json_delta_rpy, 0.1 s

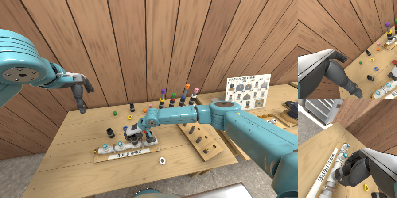R 404 23 126, 0 -1 -100, 21 98 -1, 44, tips 15 18 124, 21 76 126, 4 77 125. L 441 172 439, 0 0 -100, -100 0 0, 96, tips 15 12 123, 21 -106 124, 4 -106 125. Base. Camera 122 -14 702, 72 -13 -68, -17 -98 0

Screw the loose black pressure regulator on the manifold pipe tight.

{"right": {"position": {"x": -0.6, "y": -0.4, "z": 0.5}, "rotation": {"roll": 0.2, "pitch": 0.2, "yaw": 8.4}}}
